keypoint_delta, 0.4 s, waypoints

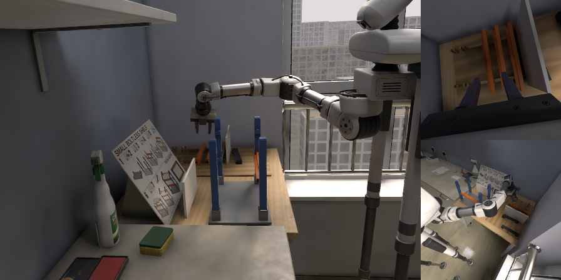R -53 413 1548, -6 87 49, 99 10 -6, 45. Base. Camera 579, -1 28 96, 100 5 0

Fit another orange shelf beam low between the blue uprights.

R467577567522516485523504479 B500500500
